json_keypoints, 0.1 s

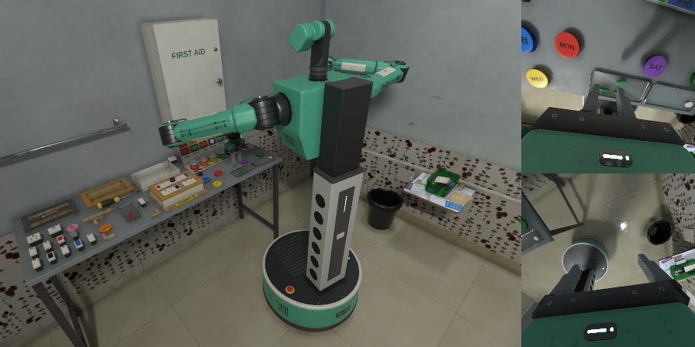R 404 -363 1075, 0 0 -100, -1 -100 0, 110. L 425 233 833, -1 -1 -100, 26 -97 1, 32. Base. Camera -867 780 1605, 75 -40 -53, -49 -87 -3
{"right": {"points": [403.4, -362.7, 1195.4, 404.4, -297.9, 1075.3, 403.3, -427.9, 1075.6]}, "left": {"points": [425.4, 234.2, 952.5, 431.2, 208.2, 832.7, 417.8, 258.5, 832.4]}, "base": [0.0, 0.0, 0.000]}

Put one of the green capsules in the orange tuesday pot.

{"right": {"points": [403.3, -362.7, 1195.4, 404.3, -298.0, 1075.2, 403.2, -428.0, 1075.6]}, "left": {"points": [397.2, 232.6, 945.4, 402.7, 206.6, 825.5, 389.9, 257.0, 825.3]}, "base": [0.0, 0.2, 0.000]}
